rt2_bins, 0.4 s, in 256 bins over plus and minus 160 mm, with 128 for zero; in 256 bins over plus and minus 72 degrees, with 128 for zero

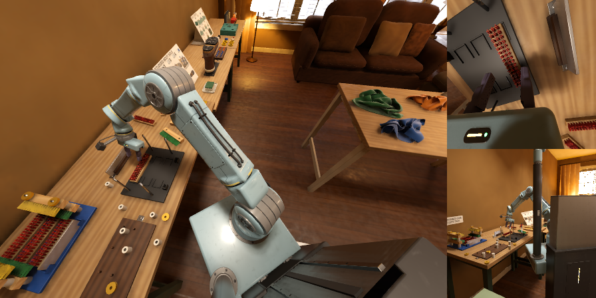R 536 345 907, -22 29 -93, 77 63 1, 48. Camera 4 150 1466, 52 -28 -81, -47 -88 0

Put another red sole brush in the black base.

0 193 98 162 135 135 86 85
